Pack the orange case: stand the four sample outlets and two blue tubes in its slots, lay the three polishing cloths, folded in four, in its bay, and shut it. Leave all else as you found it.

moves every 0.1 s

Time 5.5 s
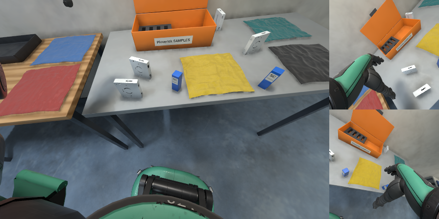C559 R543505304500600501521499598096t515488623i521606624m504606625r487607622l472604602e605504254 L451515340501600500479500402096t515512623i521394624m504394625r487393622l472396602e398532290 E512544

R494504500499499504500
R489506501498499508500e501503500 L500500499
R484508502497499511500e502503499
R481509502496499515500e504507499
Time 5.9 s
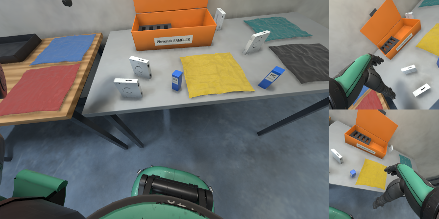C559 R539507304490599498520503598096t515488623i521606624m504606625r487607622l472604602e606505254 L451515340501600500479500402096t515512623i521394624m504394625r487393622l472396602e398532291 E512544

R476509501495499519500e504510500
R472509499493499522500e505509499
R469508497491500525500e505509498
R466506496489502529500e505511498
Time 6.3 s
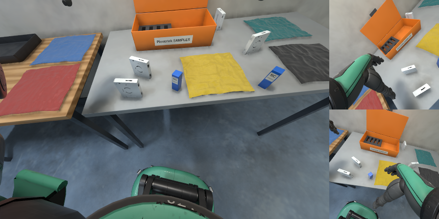C559 R525510303457590488515520597096t515488623i521606624m504606625r487607622l472604602e607508254 L451515340501600500479500402096t515512623i521394624m504394625r487393622l472396602e398531291 E512544

R463502495486503532500e506515499
R463497494482504535500e505515499
R464491494479506538500e506517498
R467483496475509541500e507517496
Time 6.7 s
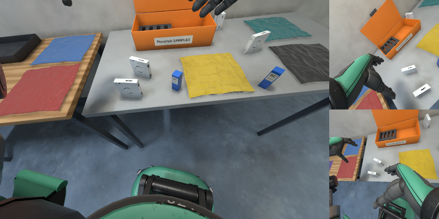C559 R509507301420553474504549587096t515488623i521606624m504606625r487607622l472604602e609514253 L451515340501600500479500402096t515512623i521394624m504394625r487393622l472396602e398531291 E512544

R472478498470510543500e507517495
R479471504466512544500e507519495
R487466512462513546500e507519494
R497465521458514547500e507519493
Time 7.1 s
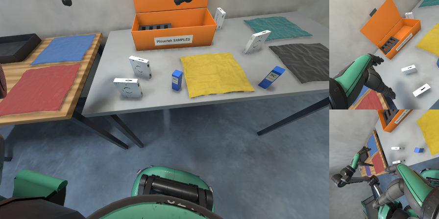C559 R500492303404483480474578557096t515488623i521606624m504606625r487607622l472604602e611521252 L451515340501600500479500402096t515512623i521394624m504394625r487393622l472396602e398531291 E512544

R510467531454515548500e507518491
R522473542450516548500e507520491
R535483552447517549500e506520491
R545497559445517550500e506520490
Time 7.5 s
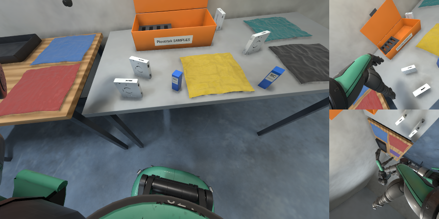C559 R512480323437429532429569513096t515488623i521606624m504606625r487607622l472604602e614528249 L451515340501600500479500402096t515512623i521394624m504394625r487393622l472396602e398532291 E512544

R555514563444518551500
R562533563444519552500
R568554558444521552500
R569570550446523551500
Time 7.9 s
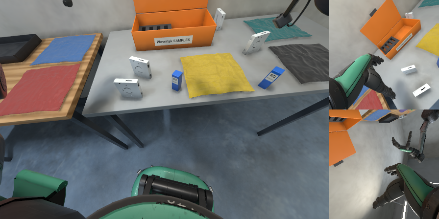C559 R535493347493448585401516502096t515488623i521606624m504606625r487607622l472604602e616536244 L451515340501600500479500402096t515512623i521394624m504394625r487393622l472396602e398532291 E512544

R564557541454523548500
R553531533463523543500e494509509
R541514525468521538500e489506518
R533512517469517532500e488505519
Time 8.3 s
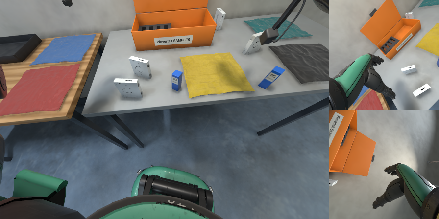C559 R561512363536518591417463540096t515488623i521606624m504606625r487607622l472604602e615540246 L451515340501600500479500402096t515512623i521394624m504394625r487393622l472396602e398531291 E512544

R527511510471512526500e489503517
R519512503472507521500e490502515
R517518495471503517500e493499510
R527526488470504513500e501493500
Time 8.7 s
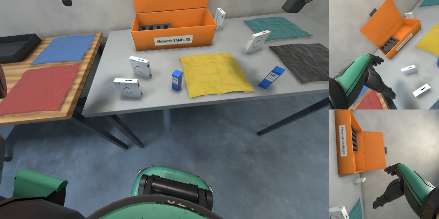C559 R570520362533562572432462563096t515488623i521606624m504606625r487607622l472604602e611540251 L451515340501600500479500402096t515512623i521394624m504394625r487393622l472396602e398532291 E512544

R538532480469505510500e509487490
R541531474470505509500e512486486
R537525470473503510500e511487485
R530518468475501510500e509489486
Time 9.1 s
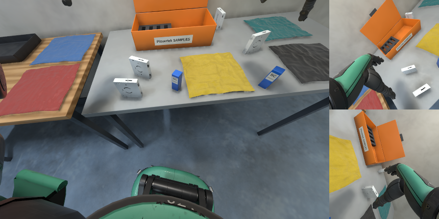C559 R585533351525588540440482578096t515488623i521606624m504606625r487607622l472604602e615536247 L451515340501600500479500402096t515512623i521394624m504394625r487393622l472396602e398532291 E512544

R525512467478500510500e509488485
R521508467480499510500e507490488
R517504469483499510500e506492489
R514501472485498509500e505493490
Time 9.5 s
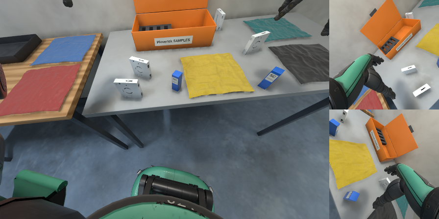C559 R592537337512598515440495580096t515488623i521606624m504606625r487607622l472604602e618532241 L451515340501600500479500402096t515512623i521394624m504394625r487393622l472396602e398532291 E512544

R511499475488498508500e505493490
R509498478490498507500
R507497482492498506500
R505497486494498505500
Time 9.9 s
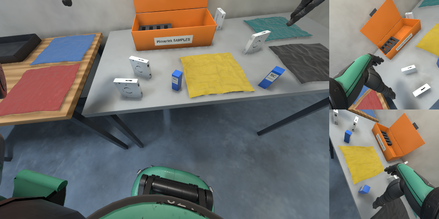C559 R595536329503600504438499578096t515488623i521606624m504606625r487607622l472604602e619530238 L451515340501600500479500402096t515512623i521394624m504394625r487393622l472396602e398531291 E512544

R503497490496499503500
R502498494
R501499497499500501500
hold
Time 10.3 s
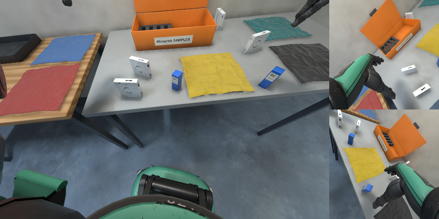C559 R596536326500600500437500578096t515488623i521606624m504606625r487607622l472604602e620529237 L451515340501600500479500402096t515512623i521394624m504394625r487393622l472396602e398531291 E512544

hold
hold
R500504500t500503501i500499500m500499500r500498500l500499501 L502506496501500502500t500497501i500502501m500501500r500503500l500502501e494498495
R500508500t500511503i500494502m500497501r500494500l500496502 L504514492501499504500t500487503i500507502m500504500r500506500l500504502e488497490
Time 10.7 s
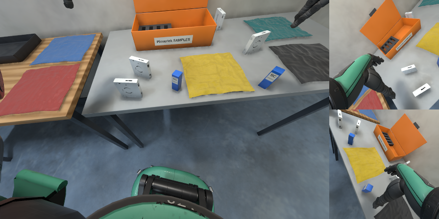C559 R596537326500600500437500578096t515489624i521605625m504606625r488605622l472603603e620530237 L452517339499600501479500402096t515510624i521396625m504394625r488395622l472397603e397531290 E512544

R500514500t500504501i500496501m500495500r500496500l500497502 L508524485501498506500t500496501i500504501m500505500r500504500l500503502e483496485
R500518499t500505501i500494501r500495500l500496502 L511531481501497507500t500495500i500506500m500507500r500506500l500503502e483495484
R500522499t500502500i500498500m500496500r500495500l500496502 L512535478501497508500t500499499r500505500l500505503e486494486
R500522499t500503500i500499499m500494500r500495500 L512536478501496508500t500495500i500506500m500507500r500507500l501508504e489494489
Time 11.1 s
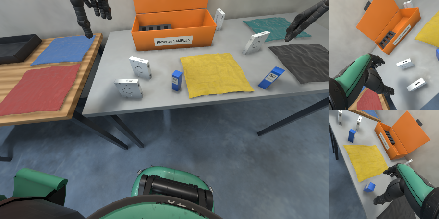C559 R596545326500600500437500578086t515497625i521595627m504600626r488598622l472598605e621532234 L455529331489599502483500401085t515503625i521403625m504402625r488402622l472402606e391529284 E512544

R499522500t500502499i500497498m500495500r500495500l500495502 L512536478501496508500t500491500i500505500m500510500r500510500l501509504e494496494
R500521500t500504499m500494500r500495500l501494503 L512536479501497508500t500493500i500507500m500512500r500507500l500509503e499497498
R500521500t500508500i500497498m500495500r500495500l501493503 L512536479501497508500t500490500i500511500m500512500r500509500l500505501e502499502
R500520500t500506500i500494499m500493500r500493500l500493502 L511536481501497508500t500495500i500503500m500501500r500505500e504498504
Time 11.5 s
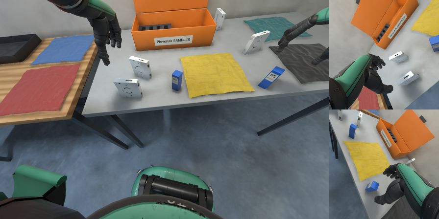C559 R596553326500600500437500578074t515503625i521591626m504593625r488592622l473591609e621534231 L460544323477597503488501401063t515493625i521414626m504416625r488413622l473413609e389528283 E512544

R500522500t500505500i500496500m500490500r500495500l500493501 L508539487500498505500t501480499i500510500m500504500r500506500l500503500e501503501
R500521500500500499500t500504500i500496500m500494500r500495500l500495500 L504539493500499502500t500499500i500503500m500504500l500505500e498509497
R500517499t500504500i500496500m500495500r500495500l500497500 L501533497t500498500i500504500r500505500l500505500e496510495
R499511499t500504500i500496500m500496500r500495500 L500523498500500500500t499501500i500504500m500505500r500505500l500504500e497507496
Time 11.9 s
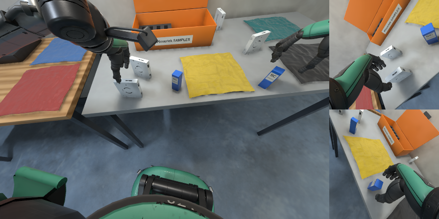C559 R596561326501600500437500578061t515508625i521585626m504585626r488585622l473584609e622536229 L461558320474596503490501401052t515486625i521418626m504419625r488419622l473418609e389531282 E512544

Rt500504500i500496500r500496500 L500512499t500490499i500505500m500502500l500503500
Rt500501500i501500500m500499500 Lt501477496i500511499m500504499
Rt500511499i500494499m500497499 Lt500498500i500502500m500501500r500501500
Rt500501500i500499500m500499500 Lt500508501i500498500m500501500
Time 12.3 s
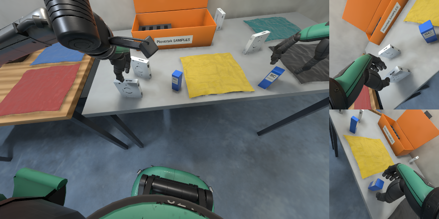C559 R596562326501600500437500578050t515515624i521580625m504581625r488582622l472584609e622536229 L461560320474596503490500401035t515474624i521426625m504423625r488422622l473420609e388532282 E512544

Rt500508500i500495500m500497500
Rt500497500i500502500m500501500 Li500498500
R500500500
hold
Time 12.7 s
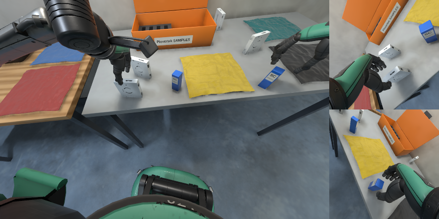C559 R596562326501600500437500578053t515514624i521581625m504581625r488582622l472584609e622536229 L461560320474596503490500401046t515483625i521423625m504423625r488422622l473420609e388532282 E512544

hold
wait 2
R497504503 L499506501
R495509505500501501500 L499512501
R495514505 L499516501
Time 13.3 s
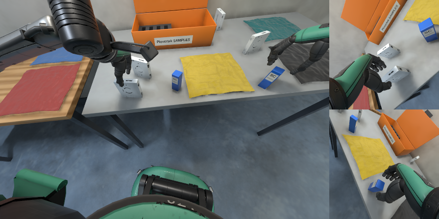C559 R595564327500600500438500578054t515513624i521581625m504582625r488582622l472584609e622537230 L461563320474596503490500401046t515483625i521423625m504423625r488422622l473420609e388532281 E512544

R497515503 L499516500
R499516501 L500515500
R499515500 L500514499
R500510499 L500509500
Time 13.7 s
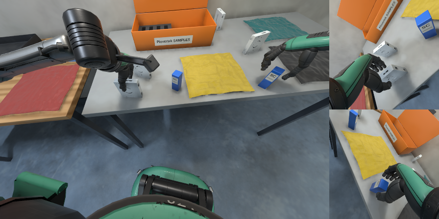C559 R594571328500600500438500578054t515513624i521581625m504582625r488582622l472584609e621539230 L461569320474596503490500401046t515483625i521423625m504423625r488422622l473420609e387534280 E512544

R500504499 L500504500
hold
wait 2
Rt500505500i500495500m500495500r500495500l500495500 Lt500495500i500505500m500505500r500505500l500505500
hold
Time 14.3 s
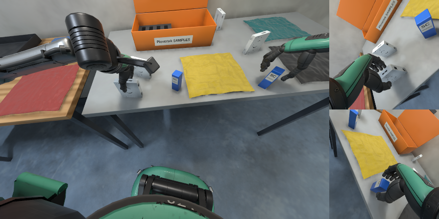C559 R594571328500600500438500578052t515514624i521580625m504581625r488581622l472583609e621539229 L461570321474597503490500401044t515483625i521424625m504424625r488423622l473422609e387535280 E512544

Rt500501500i500499500m499500500 Lt500498500i500501500m499500500
Rt500505500i500498500m500499500 Lt500493499i500503500m500501500
Rt500501500m500498500r500498500l500498500 Lt500498500m500502500r500502500l500502500
Rt500504500i500495500m500495500r500496500l500496500 Lt500497500i500505500m500505500r500504500l500503500
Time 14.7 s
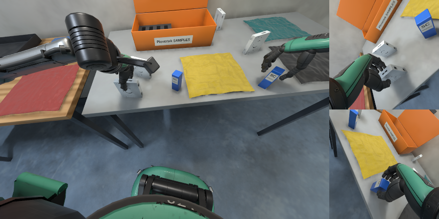C559 R594571328500600500438500578044t515518624i521577625m504577625r488577622l472579609e621539229 L461570321474597503490500401034t515476624i521428625m504427625r488427622l473426609e387535280 E512544

Rt500499500i500499500m500499500 Li500501500m500501500l500503500
Rt500506499i500498500m500499500 Lt500492498i500504499m500501499
Rt500501500m500498500 Lt500499500i500501500m500502500
Rt500504500i500498500m500499500 Lt500496499i500503500m500502500
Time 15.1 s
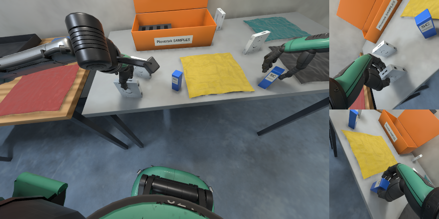C559 R594571328500600500438500578038t515522624i521574625m504575625r488574622l472575609e621539229 L461570321474597503490500401026t515472624i521432625m504429625r488431622l473428609e387535280 E512544

Rt500509498i500494499m500497499 Lt500492498i500505499m500503500
Rt500501500i500499500m500499500 Lt500502500i500499500m500501500
Rt500504499i500498500m500498500r500497500l500498500 Lt500504501i500499500m500499500r500503500l500503500
Rt500496501i500502501m500501501 Lt500500501i500501500m500501500
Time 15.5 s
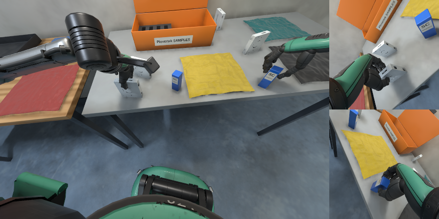C559 R594571328500600500438500578032t515525623i521571625m504573625r488573622l472575609e621539229 L461570321474597503490500401025t515472624i521433625m504431625r488431622l472429609e387535280 E512544

Rt500504500i500498500m500499500l500498500 Lt501490498i500506499m500502500
Rt500498501i500499500m500498500 Lt500500501i500500501m500501500
Rt500503500i500497500m500498500 Lt500499500i500499500r500503500l500503500
Rt500508498i500494499m500497499 Lt500495499i500503499m500501500r500504500l500504500
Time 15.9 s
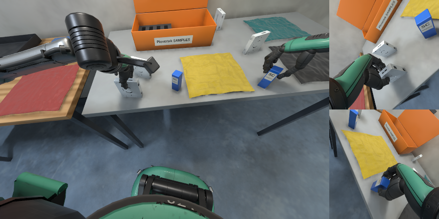C559 R594571328500600500438500578030t515525624i521570625m504571625r488571622l472573609e621539229 L461570321474597503490500401022t515470624i521434625m504432625r488434622l472432609e387535280 E512544

Rt501516496i500491498m500495499r500498500l500498500 Lt501486496i500508498m500504499r500501500l500501500
Rr500494500l500494500 Lt501486496i500508498m500505499r500503500l500503500
Ri500491498m500495499l500494500 Lr500503499
Rr500496500 Li499509497r500504499l500503500
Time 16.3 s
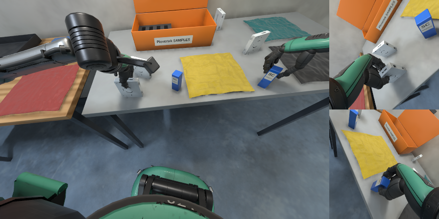C559 R594571328500600500438500578026t515529624i521569625m504570625r488566622l472568609e621539229 L461570321474597503490500401016t516466623i521435625m504435625r488436622l472436609e387535280 E512544

Ri499490498l500498500 Lt500488496m500503499l500502500
Rt501514496m500495499 Lt500487496i500509498
hold
hold
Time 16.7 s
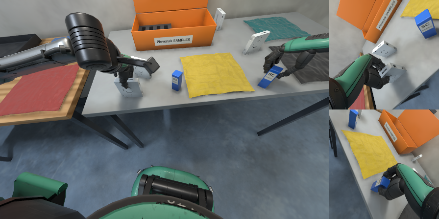C559 R594571328500600500438500578025t515528624i521568625m504569625r488564622l472566609e621539229 L461570321474597503490500401016t516466624i521436625m504436624r488437622l472438609e387535280 E512544

hold
hold
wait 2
R500494500e500496502 L500494500
R500487500e500494503 L500487500499500500500
